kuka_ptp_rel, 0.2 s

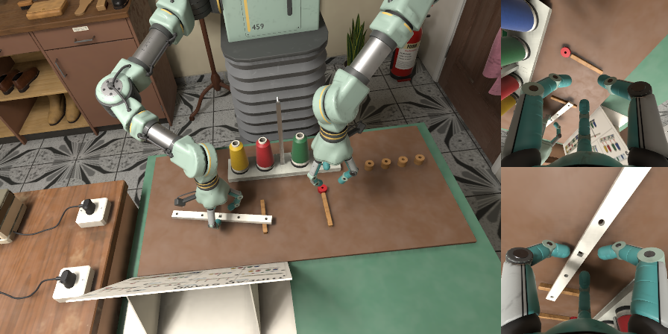R joints 72 39 -94 90 -129 87 41, 516 -216 30, 1 4 -100, -97 22 0, 45, tips 0 -32 135, 26 15 132, -26 15 132. L joints 113 11 -138 91 -77 59 103, 525 87 158, 0 0 -100, 51 86 -1, 46, tips 0 31 146, 27 -16 147, -27 -16 146. Torso joints 419. Base. Camera 1073 -63 878, -64 -5 -76, 6 99 -12

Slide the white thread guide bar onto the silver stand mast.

R: PTP_REL {A1 -0.89, A2 -0.32, A3 -0.02, A4 -0.76, A5 -0.26, A6 -0.85, A7 0.07}
R: GRIP(41.0)
R: SET_thumb({thumb_x 0.0, thumb_y 3.9, thumb_z -3.5})
R: SET_index({index_x -0.4, index_y -0.4, index_z 0.8})
R: SET_middle({middle_x 0.9, middle_y -0.4, middle_z 1.2})
L: GRIP(46.4)
